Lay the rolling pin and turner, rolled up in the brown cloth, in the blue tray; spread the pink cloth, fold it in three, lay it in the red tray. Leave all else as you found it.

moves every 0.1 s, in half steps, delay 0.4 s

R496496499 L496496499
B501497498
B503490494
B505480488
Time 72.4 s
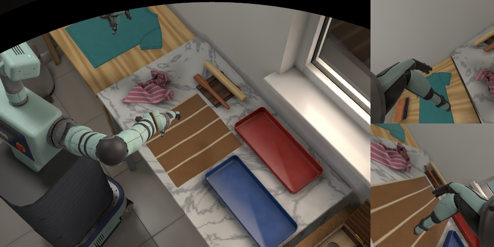C560 R468885473500600500557500582081t513490603i518589604m503590605e431796400 L419840569500600500443500418081t513510603i518411604m503411605e332808563

B507469481
B509459476
B511452471
R504500495 B512446467
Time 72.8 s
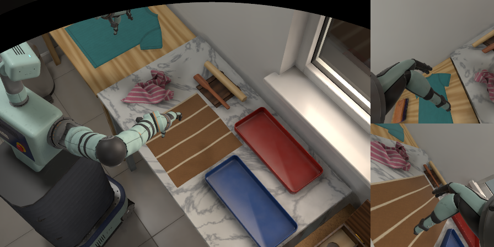C560 R470884470500600500558500581081t513490603i518589604m503590605e432796398 L422840567500600500442500419081t513510603i518411604m503411605e335808562

B513440464
B514437462
B514435461
B514435461
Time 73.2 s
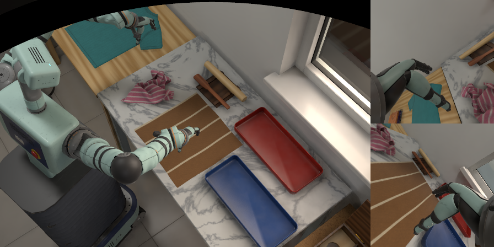C560 R489885451500600500564500576081t513490603i518589604m503590605e444796384 L449840551500600500435500424081t513510603i518411604m503411605e358808555

B514437462
B513441464
B512447467
B511454472
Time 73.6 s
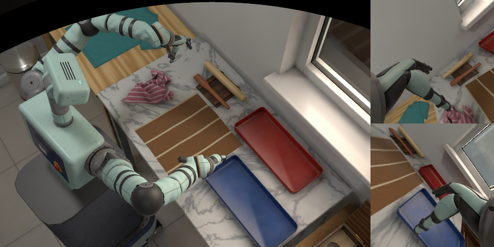C560 R513885421500600500573500568081t513490603i518589604m503590605e460796360 L485840525500600500427500432081t513510603i518411604m503411605e394808540

B509462477
B507470482
B504480488
B502491495
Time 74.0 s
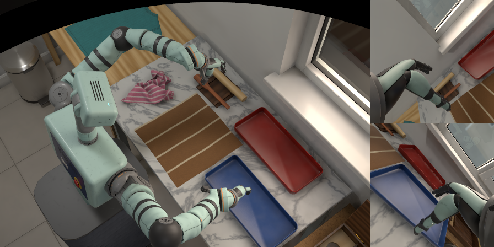C560 R532885391499600500580500560081t513490603i518589604m503590605e473796336 L515840497499600500420500440081t513510603i518411604m503411605e427808522

hold
hold
hold
hold
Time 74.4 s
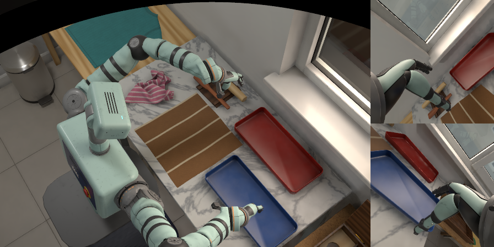C560 R540885377499600500583500557081t513490603i518589604m503590605e478796323 L528840484499600500417500444081t513510603i518411604m503411605e443808511

hold
L499498496
hold
hold
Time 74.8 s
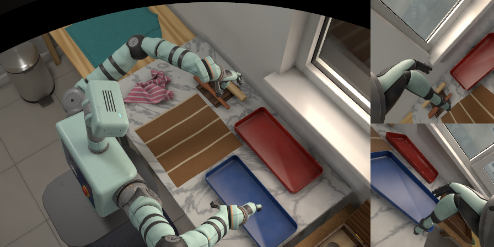C560 R539884378500600500582500557081t513490603i518589604m503590605e479796322 L527840485500600500417500444081t513510603i518411604m503411605e444808510

hold
hold
hold
Li501500500
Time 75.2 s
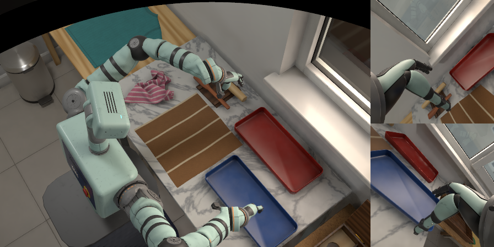C560 R539885377500600500582500557081t513490603i518589604m503590605e479796322 L527840484500600500417500444081t513510603i518411604m503411605e444808510

Li502500500m501500500
Lm502500500
hold
hold
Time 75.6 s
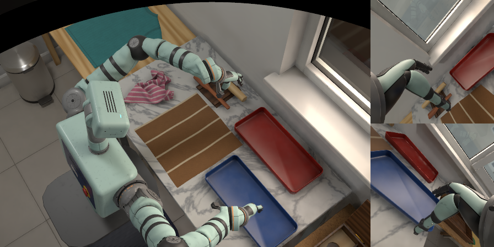C560 R539885377500600500582500557081t513490603i518589604m503590605e479796322 L527840484500600500417500444081t513510603i518411604m503411605e444808510

hold
hold
R488500532t500501501i500499501m500498500 L490520520t500499500i500504501m500502500
R479504565t500507501i500493501m500493500 L483544543500498500500t500493501i500510501m500507500
R474506588t500511501i500488501m500488500 L480560561t500488501i500514501m500512500
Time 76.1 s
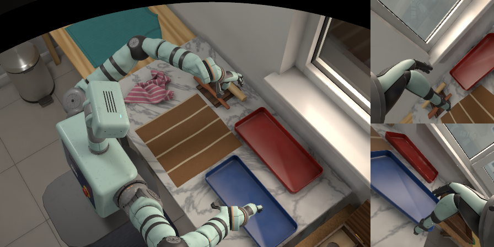C560 R539885377500600500582500557081t513490603i518589604m503590605e479796322 L527840484500600500417500444081t513510603i520411604m505411605e444808510

R471506598t500514501i500490500m500488500 L478568567500498500500t500485501i500512500m500512500
R471506600t500512500i500494499m500488500 L478570567500498500500t500488500i500511500m500512500
R471506598t500512500i500493499m500488500 L476570566500498500500t500488500i500509500m500512500
R472506596t500505500i500490500m500489500e602664545 L477570564500498500500t500494500i500504500m500505500
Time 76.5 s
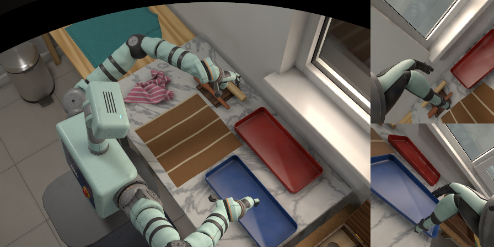C560 R536886386499600500583501556078t513494604i518583606m503585605e483800321 L525847490500600500418500443077t513506604i520419606m505415605e442811515

R471506600t500505500i500491500m500495500 L476570566500496500500t500495500i500503500m500505500
R468506603t500504500i500496500m500497500 L476570568t500496500i500502500m500502500
R468506601499498498500i500498500 L475572570500498500500t501486498i500508499m500507499
R472504588t500506499i500495499m500496499 L476572568500498500500t500499500i500502500m500502500
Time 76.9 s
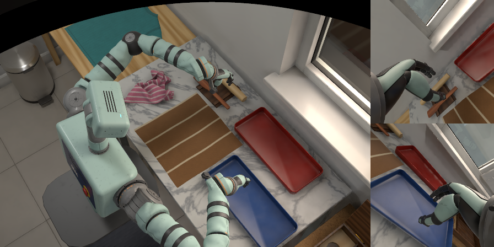C560 R531888408499600500583501556050t513509605i518572606m503570605e502826320 L521863505500600500419500442047t513491605i520432606m505430605e436820526

R478502568t500501500i500499500m500499500 L477570564500498500500i500499500
R485500537 L477568564500498500500
L477568562
Rm500501500 L480560553501498498500
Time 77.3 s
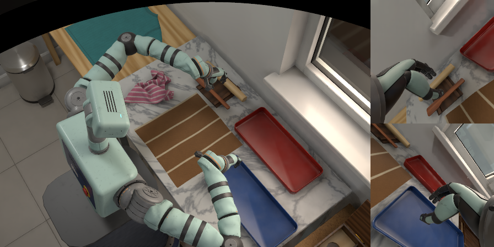C560 R525890430500600500582500557040t513513605i518565606m503565605e519850341 L516880520500600500420500440033t513482604i520437605m505435605e429830534

R499498498 L485546544
L491524524500498500500
L496506507
hold
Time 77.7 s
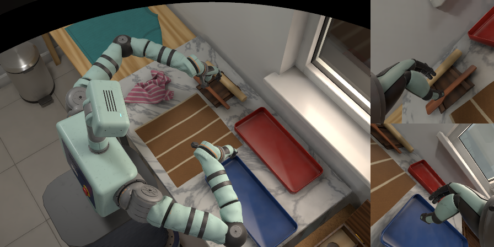C560 R522890437500600500582500557038t513514605i518565606m503564605e523855352 L512895534500600500421500439039t513486605i520435605m505435605e422840539

hold
hold
hold
R498496499 L496496499
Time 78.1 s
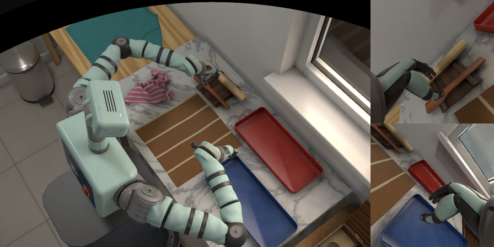C560 R522890437500600500582500557039t513514605i518565606m503565605e523855352 L511900539500600500421500438039t513486605i520435605m505435605e419843540

R497494497 L496494499
hold
hold
L499496498
hold
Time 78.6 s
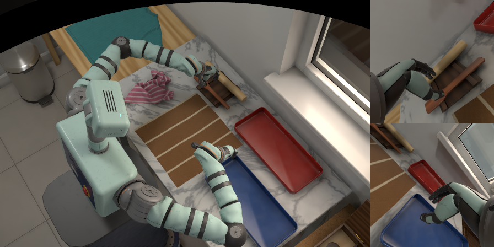C560 R522890437500600500582500557039t513514605i518565606m503565605e523855352 L510900538500600500421500438039t513486605i520435605m505435605e419843540

L498506499
L500524500
L501538498501498498500
L501540498
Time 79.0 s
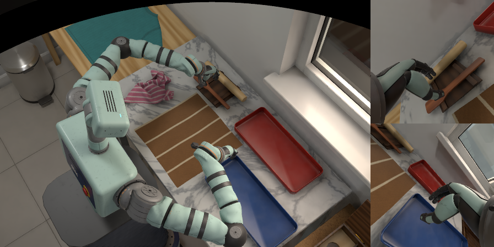C560 R522890437500600500582500557039t513514605i518565606m503565605e523854352 L510900538500600500421500438039t513486605i520435605m505435605e419843540

L498540499
L498538499
L498536499
L498534499e508516494
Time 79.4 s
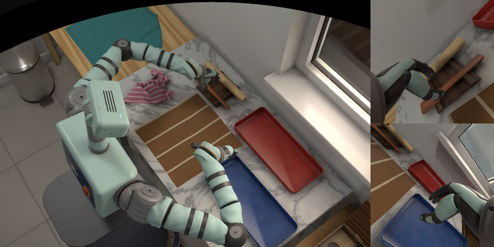C560 R522890437500600500582500557039t513514605i518565606m503565605e523854352 L511906538500600500422500438039t513486605i520435605m505435605e420846540

L496526499
L496512499
hold
hold
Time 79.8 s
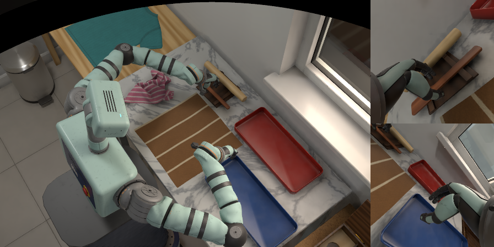C560 R522890437500600500582500557039t513514605i518565606m503565605e523854352 L511915538500600500422500438039t513486605i520435605m505435605e421852539

L498496499
Lt500495500i500505500m500505500
hold
Lt500495500i500505500m500505500
Lt500495500i500505500m500505500
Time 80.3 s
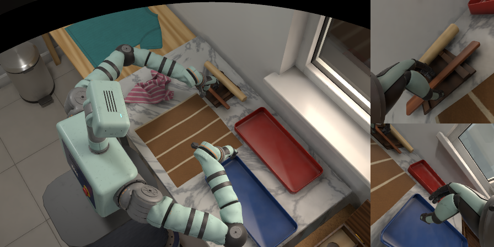C560 R522890437500600500582500557039t513514605i518565606m503565605e523854352 L511918538501600500422500438039t513486605i520435605m505435605e421853538

Lt500496500i500505500m500505500
Lt500496500i500505500m500505500
Lt500495500i500505500m500505500
Lt500495500i500505500m500505500
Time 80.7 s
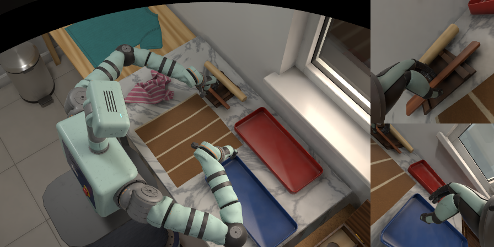C560 R522890437500600500582500557039t513514605i518565606m503565605e523854352 L511918538501600500422500438029t513482605i520440605m505440605e422853538

Lt500495500i500505500m500505500
Lt499500500i500506500m500501500
Lt500493498i500503499m500503498
Lt501485495i499506497m500506497
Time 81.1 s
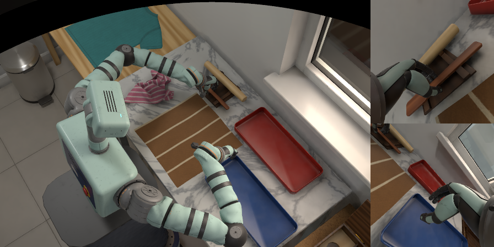C560 R522890437500600500582500557039t513514605i518565606m503565605e523854352 L511918538501600500422500438018t513476605i520446606m505446605e421853538

Lt502477492i498508496m500509496
Lt502479492
Li498510497m499510496
hold
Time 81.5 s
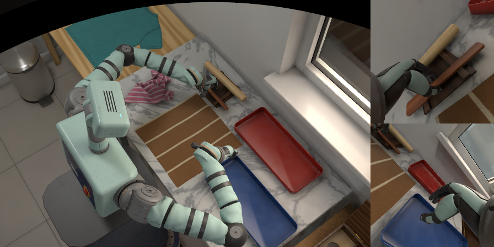C560 R522890437500600500582500557039t513514605i518565606m503565605e523854352 L511918538501600500422500438015t513476605i520449606m505448605e421853538

hold
L498462499
L497428497
L490410485
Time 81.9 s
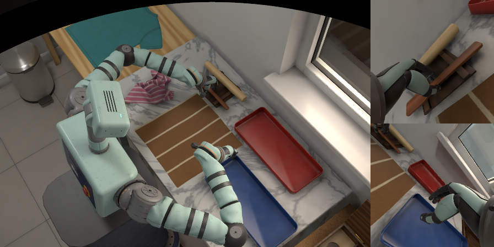C560 R522890437500600500582500557039t513514605i518565606m503565605e523854352 L511918538501600500422500438013t513473604i519448605m506448605e421853538

L480412469
L463444441499502502500
L451478419e490478505
L446498409499502502500e495486503
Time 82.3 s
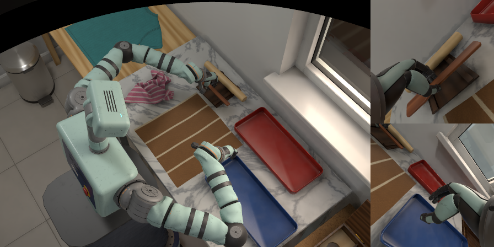C560 R522890437500600500582500557039t513514605i518565606m503565605e523854352 L511909538501600500422501438013t513473604i519448606m505448605e421849539

L442504406499504502500
L443506404
L443506404499502502500
L443504404499504502500
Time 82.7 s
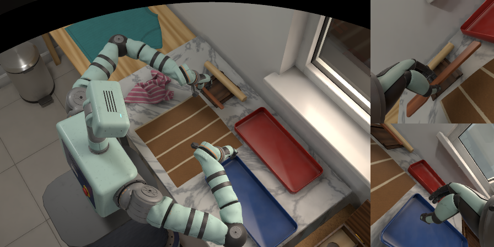C560 R522890437500600500582500557039t513514605i518565606m503565605e523854352 L503899524501600500421501438013t513473604i519448606m505448605e417841542

L443506404
L442506406
L442508406499502502500
L446518409499504502500
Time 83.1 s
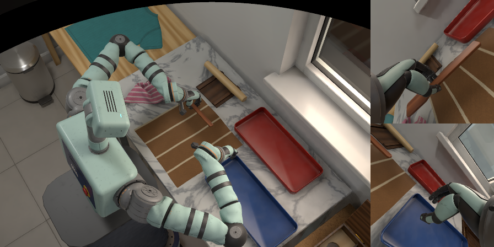C560 R522890437500600500582500557039t513514605i518565606m503565605e523854352 L490901504501600501420501440013t513473604i519448606m505448605e418841541

L452534417
L468558447
L483572478498502499500
L493562496
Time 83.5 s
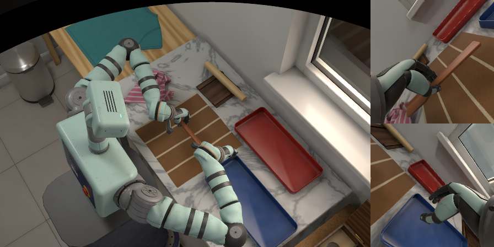C560 R522890437500600500582500557039t513514605i518565606m503565605e523854352 L479903483501600501419501442013t513473604i519448606m505448605e427841536

L496540499
L496518499500500500500
hold
hold
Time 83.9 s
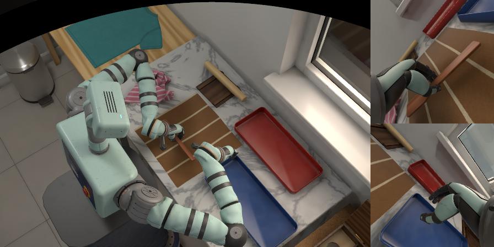C560 R522890437500600500582500557039t513514605i518565606m503565605e523854352 L473916474500600500418500443013t513473604i519448606m505448605e435850530

hold
Lt502482493
hold
L498498501
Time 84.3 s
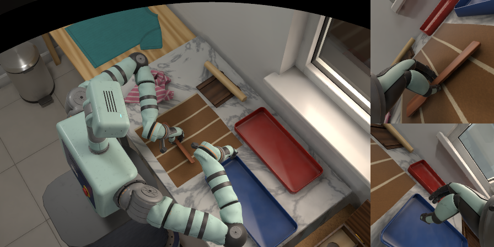C560 R522890437500600500582500557039t513514605i518565606m503565605e523854352 L473920474500600500418500443013t513473604i519448606m505448605e435855529

hold
hold
L498496501
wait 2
Lt501490497i500506498m500505498
Lt500500501i500501500m500501500
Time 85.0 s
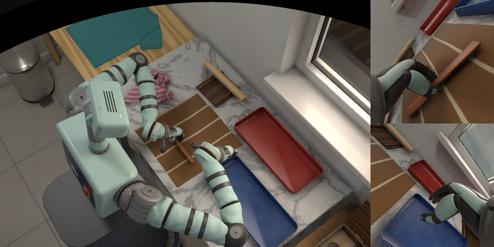C560 R522890437500600500582500557039t513514605i518565606m503565605e523854352 L473920474500600500418500443013t513473604i519448606m505448605e434855529

Lt500501500i500499500m500499500
Lt500501500i499498500m500498500
Lt500501499i499497500m500497500
Lt500502500i500497500m500497500
Lt500508500i500491500m500492500
